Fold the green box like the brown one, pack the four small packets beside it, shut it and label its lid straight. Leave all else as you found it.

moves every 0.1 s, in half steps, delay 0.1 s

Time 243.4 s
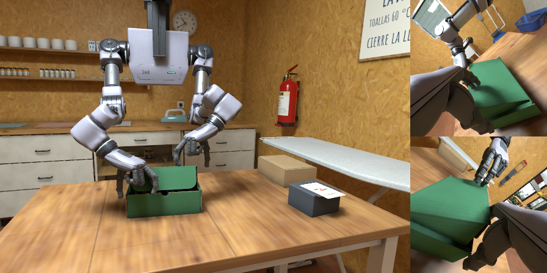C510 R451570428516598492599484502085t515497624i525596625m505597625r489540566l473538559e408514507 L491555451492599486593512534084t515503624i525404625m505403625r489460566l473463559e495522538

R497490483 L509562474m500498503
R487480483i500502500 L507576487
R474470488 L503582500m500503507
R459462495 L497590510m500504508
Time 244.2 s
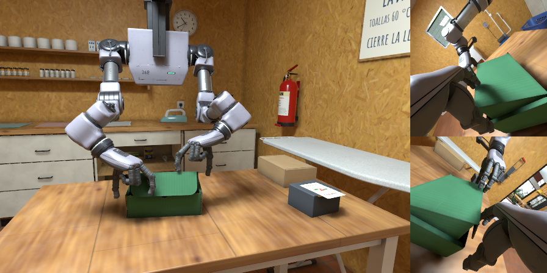C510 R450569425515599492599485500085t515497624i525597625m505597625r489540566l473538559e407509502 L492558443482596478592525531083t515502624i525405625m505404628r489460566l473463559e501519534

Lm500501498
Li500499500m500497497
Ri500499501
Lm500498498
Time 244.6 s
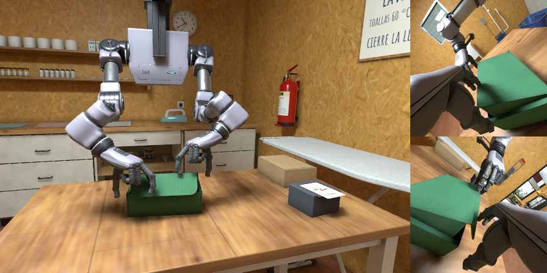C510 R450568424515598491599485501086t515497624i525597625m505597625r489540566l473538559e407509502 L492558442485597480593521532081t515502624i525405625m505407627r489460566l473463559e500518533

Lm500499499
R500494500500502500500i500499500
R504480498497506500500
R504470498496508499500 L499500504502502497500
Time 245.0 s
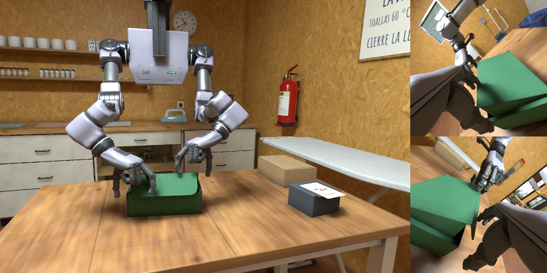C510 R450567424515598491599485500085t515497624i525596626m505597625r489540566l473538559e407509503 L492558442486597480593520532082t515502624i525405625m505405625r489460566l473463559e500518533

R503470500496506499500 L499496512505502494500
R500468503493502500500i500501500 L499492519507504490500
R501466506491500499500 L498490526508506489500
R499470509494500498500 L496492529510506490500
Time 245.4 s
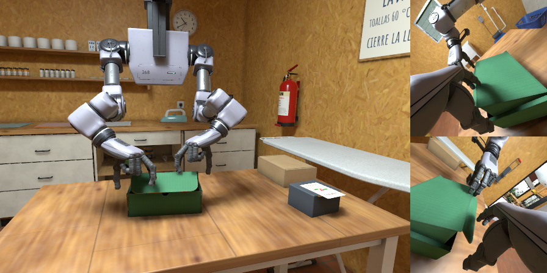C510 R451560423515598486599484497085t515497624i525596626m505597625r489540566l473538559e408513507 L492557445490598483594515531082t515502624i525405625m505405625r489460566l473463559e498519533

R499472509496500499500 L496496529
R500476507496500499500 L496498526
R500478507496500499500 L497500525501500498500
R498484506 L499500519
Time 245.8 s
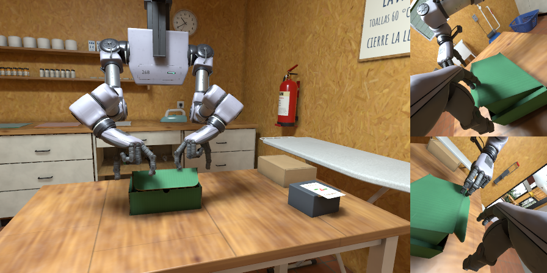C510 R451554425516597482599483497085t515497624i525597626m505597625r489540566l473538559e408516510 L492555451494599487595510529082t515502624i525405625m505405625r489460566l473463559e495520536

L499502509
R502498501
hold
R500500500
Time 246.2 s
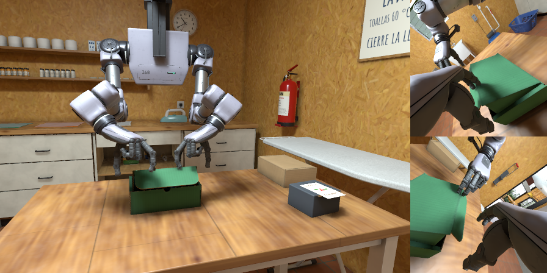C510 R451552425516597481599483497085t515497624i525597626m505597625r489540566l473538559e408517511 L491555453494599487595509529082t515502624i525405625m505405625r489460566l473463559e494522538

hold
hold
R500500500
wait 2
Rm500492500
hold
Rm500496502
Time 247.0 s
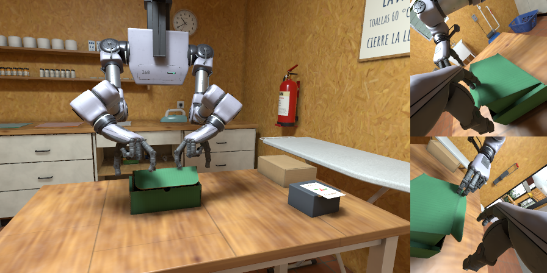C510 R451551425516597481599483497083t515497624i525597626m505593625r489540566l473538559e408517511 L491555453494599488595509529082t515502624i525405625m505405625r489460566l473463559e494522538

Rm500491499
Rm500491499
Rm500491499
Rm500492498
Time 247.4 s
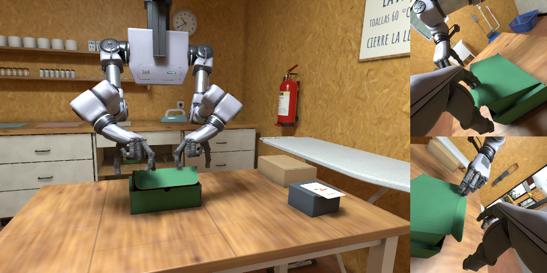C510 R451552425516597481599483497078t515497624i525597626m505582625r489540566l473538559e408517511 L491555453494599488595509529082t515502624i525405625m505405625r489460566l473463559e494522538

Rm500492498
Rm500492498
Rm500492498
Rm500492497
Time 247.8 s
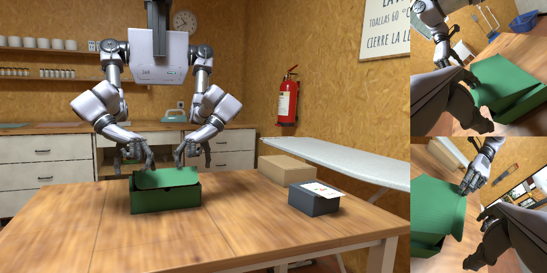C510 R451552425516597481599483497073t515497624i525597626m505573623r489540566l473538559e408517511 L491555453494599488595509529082t515502624i525405625m505405625r489460566l473463559e494522538

R500500500m500492497
R502500501500498500500m500492497 L499500502498500499500
R504500508497486500500m500493497 L498494506492502497500
R508502516496476499500m500493496 L495486511486502495500
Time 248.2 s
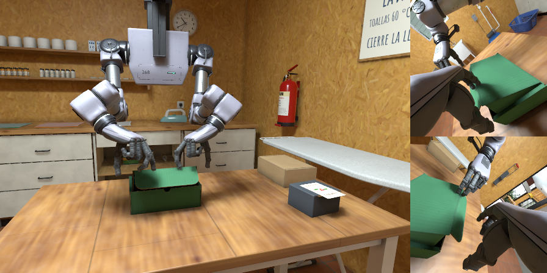C510 R451551426517597481599483499068t515497624i525597626m505562619r489540566l473538559e408517511 L491555453494599486595509529082t515502624i525405625m505405625r489460566l473463559e494522538

R507500517496476499500m500493496 L495482514484500495500
R503498517498482499500m500493496 L495484514485500497500
R501494516500490500500m500493496 L495484514485502494500
R498492513m500494495 L495484514485502494500
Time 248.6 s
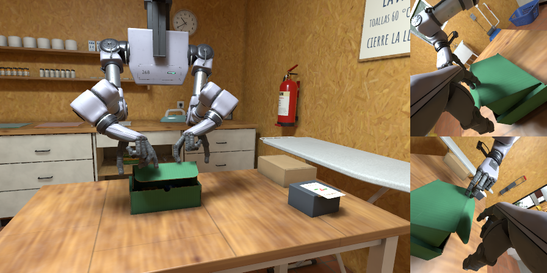C510 R453551429520596481597483515064t515497624i525597626m505554614r489540566l473538559e408516510 L491551455498597475596509528082t515502624i525405625m505405625r489460566l473463559e491525543

Rm500494495
Rm500494495 L500498503
R501498498m500494495 L500500500500500500500
Rm500495495
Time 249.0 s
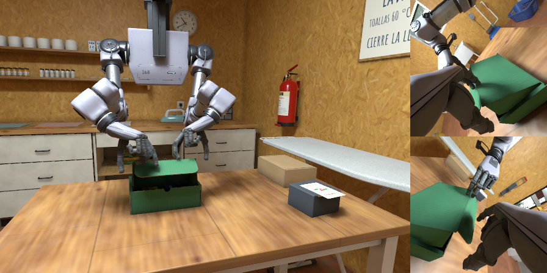C510 R452550430520596482597483516060t515497624i525597626m505546608r489540566l473538559e408517511 L490549457499595469596509527082t515502624i525405625m505405625r489460566l473463559e488527546

R499500502m500495495
Rm500495495
Rm500495494
Rm500496494
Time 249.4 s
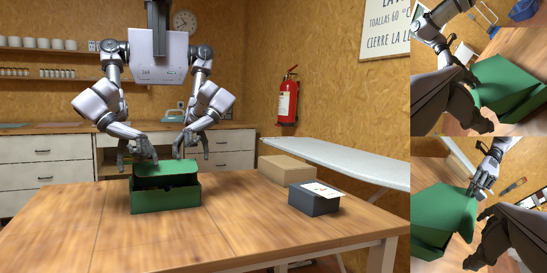C510 R452550431520596482597483516057t515496624i525597626m505539601r489540566l473538559e408517511 L490549457499595469596509527082t515502624i525405625m505405625r489460566l473463559e488527546

Rm500496494
Rm500496494
Rm500496494
Rm500497494
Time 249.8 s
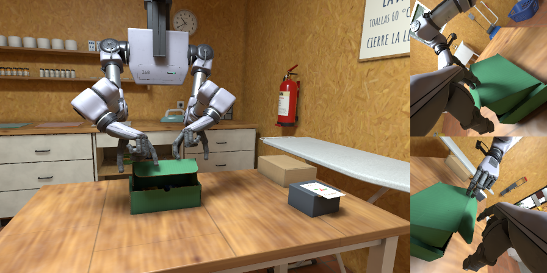C510 R452550431520596482597483516054t515496624i525597626m505534593r489540566l473538559e408517511 L490549457499595469596509527082t515502624i525405625m505405625r489460566l473463559e488527546

Rm500497494
Rm500497494
Rm500498494
Rm500499495
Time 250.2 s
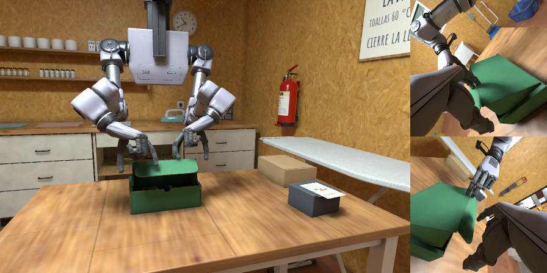C510 R452550431520596482597483516052t515496624i525597626m505530585r489540566l473538559e408517511 L490549457499595469596509527082t515502624i525405625m505405625r489460566l473463559e488527546

hold
Rm500500497
Rm500501497
R499508502 L500498500
R499522504503500500500m500501498 L500496500
R498528506504500501500m500501498 L499486504
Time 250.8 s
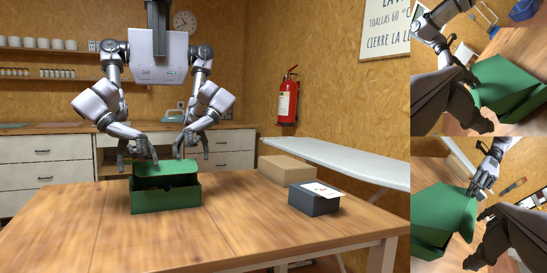C510 R452551431520596482597483516052t515496624i525597626m505530579r489540566l473538559e408517511 L490549457499595469596509527082t515502624i525405625m505405625r489460566l473463559e488527546

R499520504506500502500m500501498 L499474509498500503500
Rm500501498 L495478534493498513500
R500504500502500501500m500501498 L492496573488498526500
R500506503502500501500m500501498 L485518603484500533500
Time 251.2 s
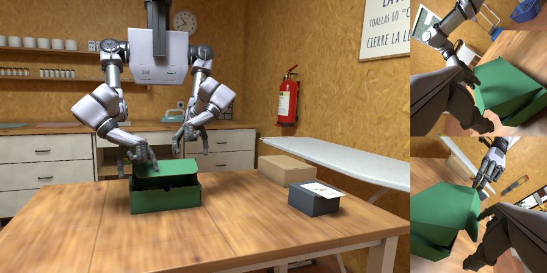C510 R452555431519597485597483515053t515496624i525597626m505532577r489540566l473538559e408517511 L489545460496594467595514527082t515502624i525405625m505405625r489460566l473463559e488528549

R500504503504500501500m500501498 L479536611478504534500
R499502502m500501498 L475554603474508528500
Rm500501498 L472572593472510522500
Rm500501498 L466586567476508512500
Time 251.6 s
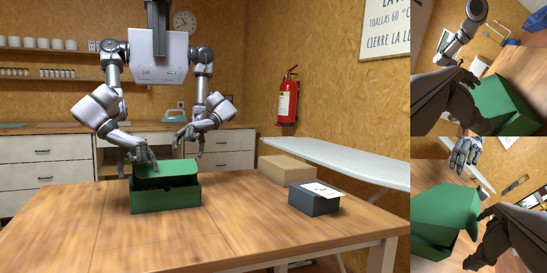C510 R452555432519597487597483515054t515496624i525597626m505533574r489540566l473538559e408516510 L484551481475585453590538521082t515502624i525405625m505405625r489460566l473463559e495537580

Rm500502498 L461594536488500506500
R498502499502500501500 L458596507499494504500
R500502500503500502500m500502498 L460594491506492502500
R500506503506500502500 L472570480507492500500
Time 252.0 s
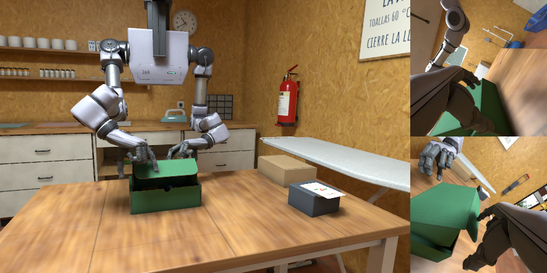C510 R452556432519597488598483514055t515496624i525597626m505535571r489540566l473538559e408516510 L476570490469578445587546515082t515502624i525405625m505405625r489460566l473463559e491537594

R499510504510500503500m500501498 L492534474
R498514506514500505500m500501498 L502510480501498498500
R500514507515500506500 L505500489
R497516510518500506500
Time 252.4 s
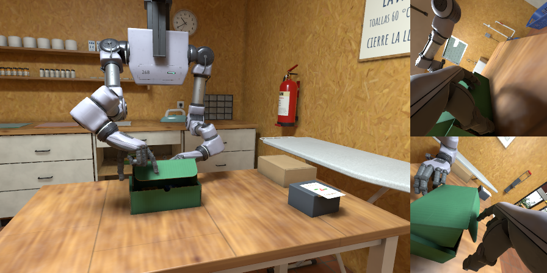C510 R452557433516598494598484513056t515496624i525597626m505537569r489540566l473538559e408514508 L473580485471579446587545520082t515502624i525405625m505405625r489460566l473463559e487537589

R496514512518500506500
R496512512517500507500
R497512515517500507500 L501500498
R496512512515500506500
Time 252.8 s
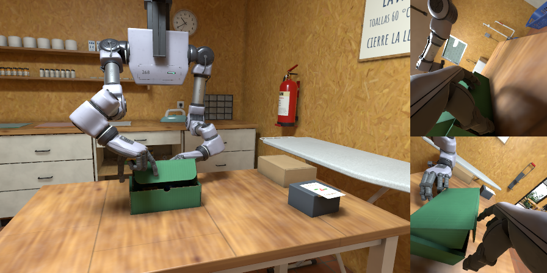C510 R451560436512599507599487511056t515496624i525597626m505537568r489540566l473538559e409511505 L473580485471579447587545520082t515502624i525405625m505405625r489460566l473463559e487537589

R496514512512500504500
R496520512512502504500
R499528509509502504500
R499532504505500504500
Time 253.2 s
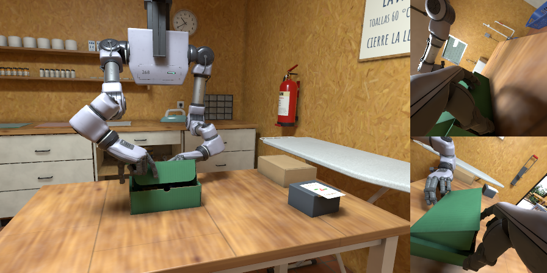C510 R450563438509598518599489508056t515496624i525598625m505537568r489540566l473538559e409509503 L473580485471579446587545520082t515502624i525405625m505405625r489460566l473463559e487537589

R499536502503500502500
R499534502
R498534499
R498528499
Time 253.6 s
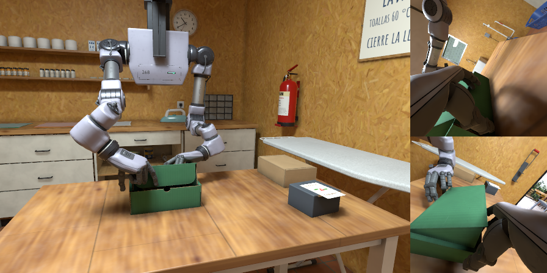C510 R450570439508597521599490507056t515496624i525598625m505537568r489540566l473538559e409506500 L473580485471579446587545520082t515502624i525405625m505404625r489460566l473463559e487537588

Lm500501500
R500504500
R500502500500500500500
hold
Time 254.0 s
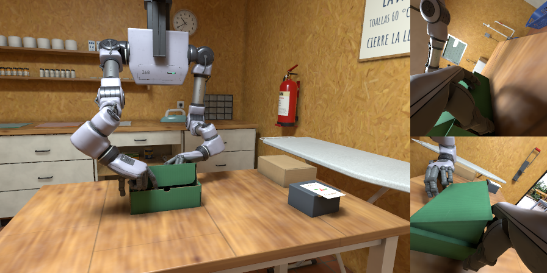C510 R450573439508597521599490507056t515496624i525598625m505537568r489540566l473538559e410504498 L473580485471579446587545520082t515502624i525405625m505404625r489460566l473463559e487537588

hold
R501502496 L510458507508498499500m500501501
R500502493 L518420513514498498500
R500500493 L526412499518496498500
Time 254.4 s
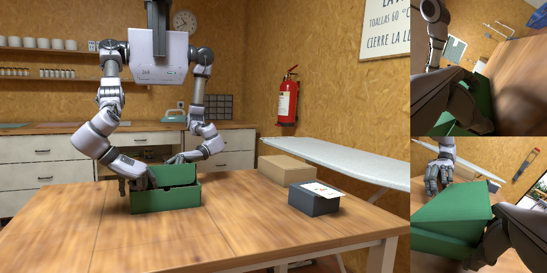C510 R450574439508597521599490507056t515496624i525598625m505537568r489540566l473538559e410503497 L474577486471580448587545521082t515502624i525405625m505405625r489460566l473463559e487537589

R500502497 L529428474521494498500
R501502496 L533440440525492496500m500499499
L534450419527492497500
L537454408530490497500
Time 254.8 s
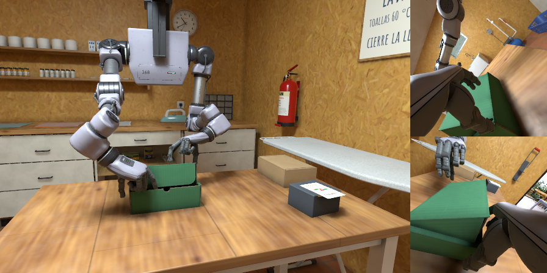C510 R450574438508597521599490507056t515496624i525598625m505537568r489540566l473538559e410499495 L480561481475588460587539531082t515502624i525405625m505405626r489460566l473463559e488537580

L536462413528490496500
L525484434521492491500
L517506453514494488500
L509524470508498489500
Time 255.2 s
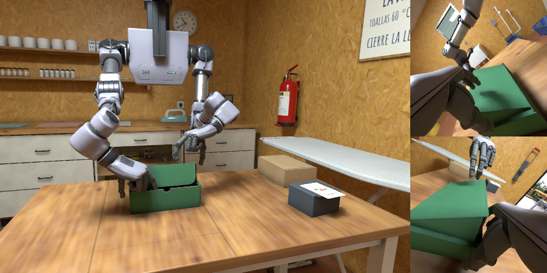C510 R450574437508597521599490507056t515496624i525598625m505537568r489540566l473538559e410499495 L488554464480595477586528543082t515502624i525405625m505404625r489460566l473463559e493532557

L505528479504500491500
L504520488
Lm500501501
L502502501500498500500m500501501
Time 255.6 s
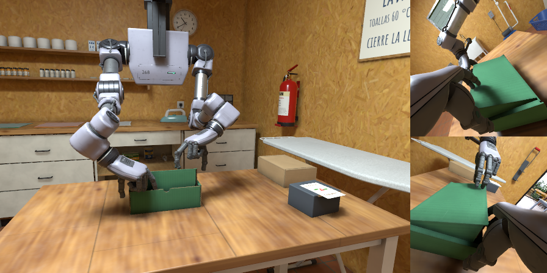C510 R450574437508597521599490507056t515496624i525597626m505537568r489540566l473538559e410499495 L489559459486597481587521545082t515502624i525405625m505404625r489460566l473463559e493529551

hold
L500502500
hold
Lm500502500
hold
R500498503
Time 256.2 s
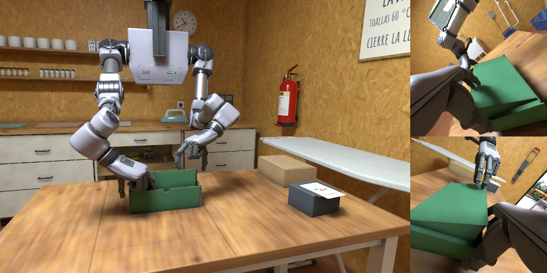C510 R450574437508597521599490507056t515496624i525597626m505537568r489540566l473538559e410499495 L489559459486597481587521545082t515502624i525405625m505404625r489460566l473463559e493530551

Lm500502501
hold
R500500500
R500500500500500500500 Lm500502500
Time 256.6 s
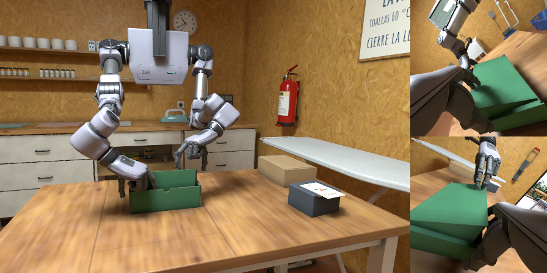C510 R450574437508598521599491507055t515496624i525596626m505537568r489540566l473538559e410500495 L489559459486597481587522545082t515502624i525405625m505404626r489460566l473463559e493530551

R498492499500502500500 L501502498501500498500
R497478500500504500500 L500504497501502498500m500502500
R497470498 L501506496500504500500
R500468490498502499500 L502508494
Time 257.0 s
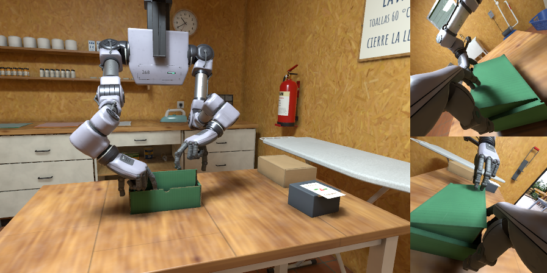C510 R450572437508598521599491505055t515496624i525597626m505537568r489540566l473538559e410503498 L489559459486597481587521545082t515502624i525405625m505405625r489460566l473463559e493529551

R501468481494502498500 L501512491
R500468476490502497500 L501516491501500498500
R493470473484504495500 L503522490
R484466474479508492500 L504530488
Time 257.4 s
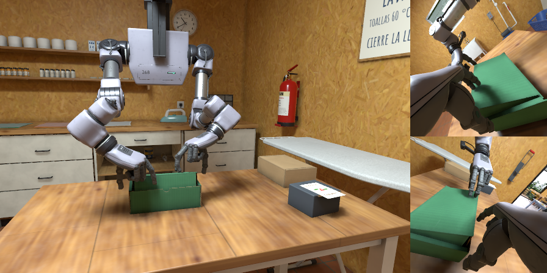C510 R450565434509598516599490504056t515496624i525597626m505537568r489540566l473538559e409505499 L489561457486597481588521543081t515502624i525405625m505406625r489460566l473463559e494529549

R478468482479508492500 L503534490
R481476492485506494500 L500532493
R486484495491504496500 L502530494m500499500
L501526496
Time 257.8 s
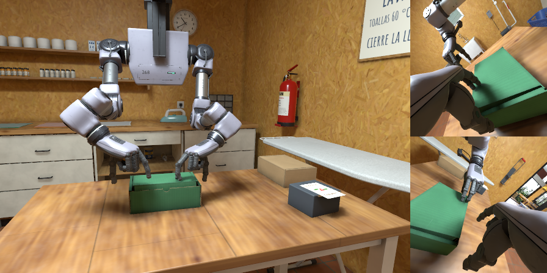C510 R446559429515599501599485500056t515496624i525597626m505537568r489540566l473538559e405512504 L490568455486597481588521543081t515502624i525405625m505406625r489460566l473463559e495528548

L501518498
Lm500499500
hold
hold
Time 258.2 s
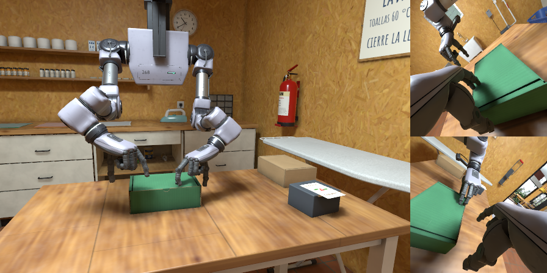C510 R446558428516599500599484500056t515496624i525597626m505537568r489540566l473538559e404513505 L490571454486597481588521543082t515502624i525405625m505405625r489460566l473463559e496528547

R444494496497510483500t500505500i500497500m500509537 L506476502
R390486492495518466500t500508500i499494500m500535557 L516450505
R363486492492520460500t500511500i499491500 L529432511500498503500
R364486490492520457500t500511500i499490500 L553420516502492504500
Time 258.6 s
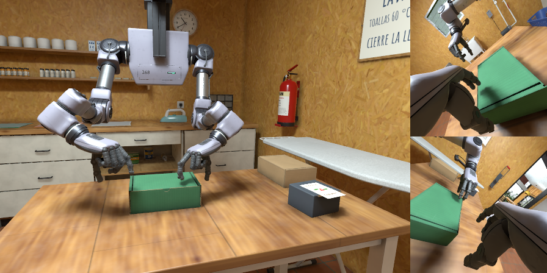C510 R431556427530595495595469492056t515502624i525592626m505554616r489540566l473538559e392517507 L493564455486597481587521544082t515502624i525405625m505405625r489460566l473463559e497528548

R375486491492518460500t500511500i499490499 L571414522505488504500
R370486492492520460500t500511500i499490499 L583408525506484505500
R373486492492520460500t500511500i499489500 L583410525505484506500
R369488489492520460500t500501500i500499500m500499499 L586406528505484506500
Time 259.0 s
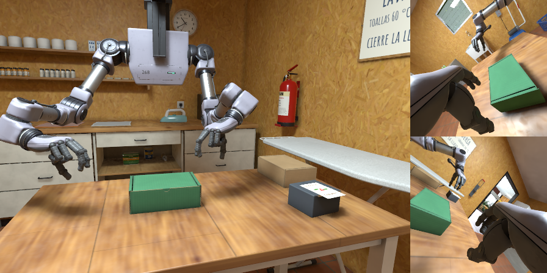C510 R405552425555582484580443483045t515516624i523579625m505572625r489540566l473538559e364517513 L508545460485597483582522553082t515502624i525405625m505405625r489460566l473463559e510528550

R379488489493520463500t500506499i500497500m500496499r500500498l500500499 L580412526505484506500
R388488491493518465500t500501500m500501500r500500499l500499500 L575416522505484506500
R422492495494512474500t500503500i500496500 L553442516504490505500
R470496498i500500501m500501500r500500501l500500501 L521478505
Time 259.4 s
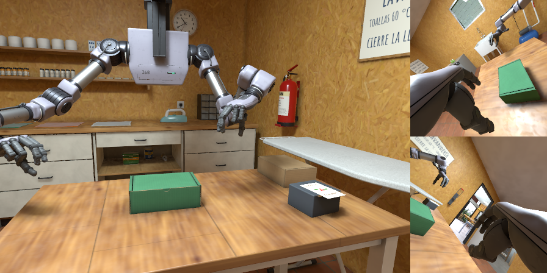C510 R379549422573562470558422477037t515521624i523575625m505571625r489540565l473537559e348506510 L525526466482597484574524563082t515502624i525405625m505405625r489460566l473463559e535522556

Rt501508499i500497500m500496499r500500499l500501499
Rt500501500i500499500m500500501r500500501l500501500
Rt500499501i500498500m500502501
Rt499497501i500499500m500502501
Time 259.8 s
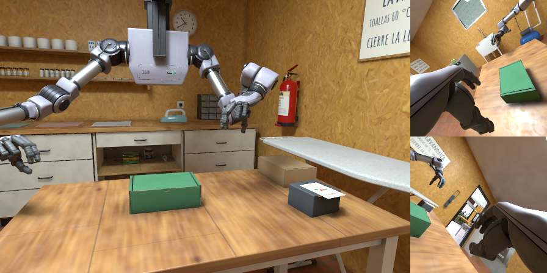C510 R379549422573561470557421477032t516524624i523573625m505570625r489540566l473538559e348506509 L526526466482597484574524563082t515502624i525405625m505405625r489460566l473463559e536522556

R503502500m500501500
Rl500499500
L503500500
hold
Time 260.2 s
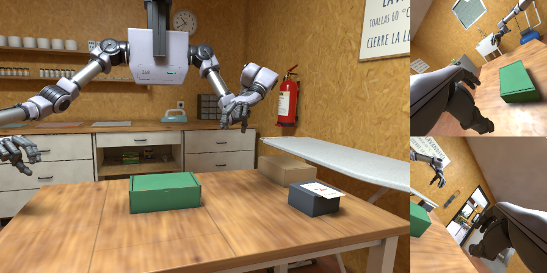C510 R379549422573561470557421477035t515522625i523572625m505572626r489540566l473538559e348506509 L526526466482597484574524563082t515502624i525405625m505405625r489460566l473463559e536522556

L500500500
hold
B500501502
B503505508
B507512519
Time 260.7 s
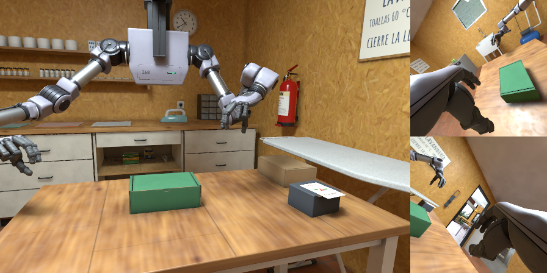C510 R380549422573562470557421477035t515522625i523572625m505572626r489540566l473537559e349506509 L526526466482597484574524563082t515502624i525405625m505405625r489460566l473463559e536522556

B512519532
B516526543
B519533553
B522539561
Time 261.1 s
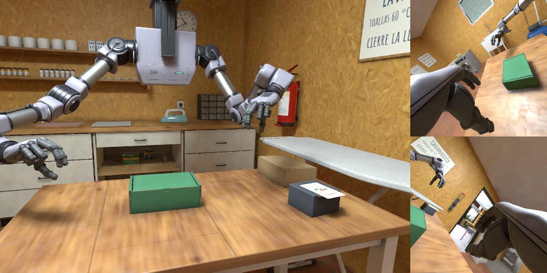C510 R407549413576562478559421483035t515522625i523572625m505572626r489540566l473537559e364506499 L548526473484597482567524570082t515502624i525405625m505405625r489460566l473463559e546522562

R504502501 B524543569
B526546574
B526548575
B526549577
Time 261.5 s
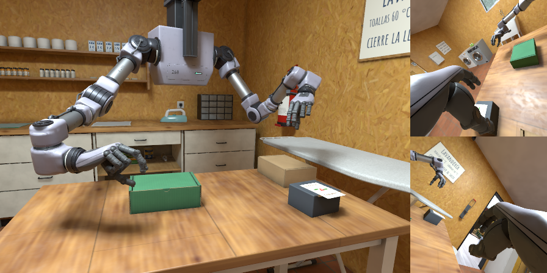C510 R465549405579561495561421496035t515522625i523572625m505572626r489540566l473537559e403506480 L591526492488597479550524583082t515502624i525405625m505405625r489460566l473463559e569522578

B526548577
B525546573
B524543569
B522540564
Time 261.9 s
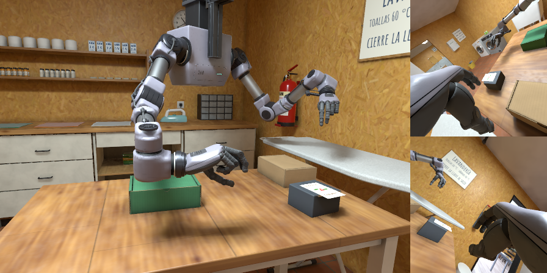C510 R528549410578561513561421510035t515522625i523572625m505572626r489540566l473537559e451506469 L631526523492597477531524592082t515502624i525405625m505405625r489460566l473463559e590521602

B520535556
B516528545
B512521534
B508514524
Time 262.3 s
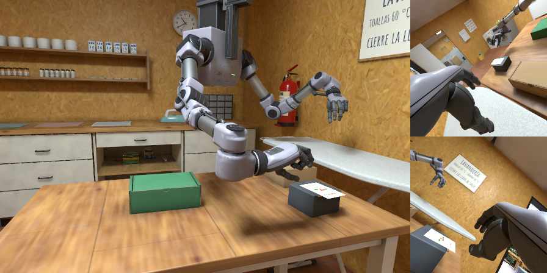C510 R571549422575561525558421519035t515522625i523572625m505572626r489540566l473537559e488506468 L654525550496597476516524596082t515502624i525405625m505405625r489460566l473463559e602522623

B505507512
hold
L497502498
hold
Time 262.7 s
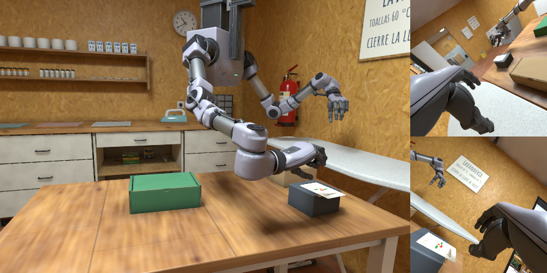C510 R578549425574562527558421521035t515522625i523572625m505572626r489540566l473537559e497506469 L658526556497597476513524596082t515502624i525405625m505405625r489460566l473463559e605522629

hold
hold
hold
hold
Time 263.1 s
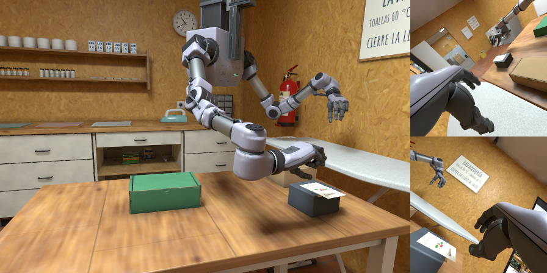C510 R578549425574562527558421521035t515522625i523572625m505572626r489540566l473537559e497506468 L658526556497597476513524596082t515502624i525405625m505405625r489460566l473463559e605522629

R500506500e500506500 L500506500e500506500
R500520500e500520500 L500520500e500520500
R500538500e503534500 L500538500e500536500
R500550500e508540499 L500550500e497544500
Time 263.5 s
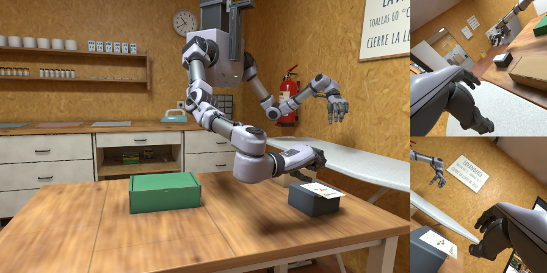C510 R578552425574562527558421521035t515522625i523572625m505572626r489540566l473537559e497507468 L658529556497597476513524596082t515502624i525405625m505405625r489460566l473463559e605523629

R500550500e510538497 L500550500e497544500
R500544500e507538497 L500546500e497542500
R500542500e503540500 L500542500e499540502
R500536500e494542501 L500534500e503538500
